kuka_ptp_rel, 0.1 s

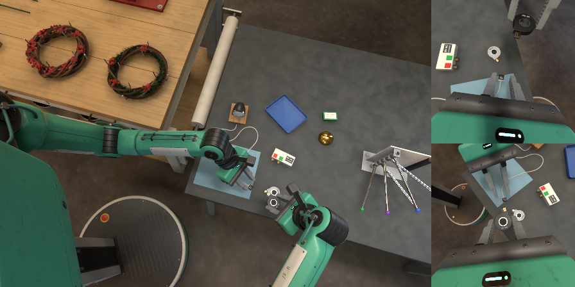R joints 52 21 -49 76 -101 93 -74, 634 -76 1000, -22 46 -86, 91 43 0, 38. L joints 18 8 -26 100 33 -76 154, 593 20 935, 36 -53 -77, -83 -55 -1, 29. Torso joints 789. Camera 428 -118 1850, 12 31 -94, 94 -35 0

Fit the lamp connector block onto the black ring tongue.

R: GRIP(28.5)
L: PTP_REL {A1 -0.02, A2 -0.01, A3 -0.03, A4 -0.09, A5 -0.02, A6 0.10, A7 -0.04}
